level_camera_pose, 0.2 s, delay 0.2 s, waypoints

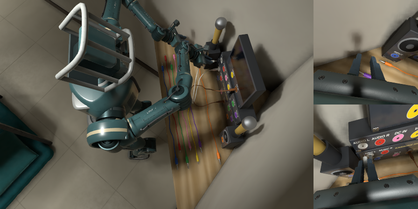R 231 1016 626, 75 66 8, 12 -1 -99, 10. L 111 1063 802, 73 63 26, 34 -1 -94, 24. Base. Camera 1981, -5 94 35, 100 5 0
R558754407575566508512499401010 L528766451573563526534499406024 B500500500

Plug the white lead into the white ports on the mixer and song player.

R562756407575566508511499401000 L528766450573563526534499406024
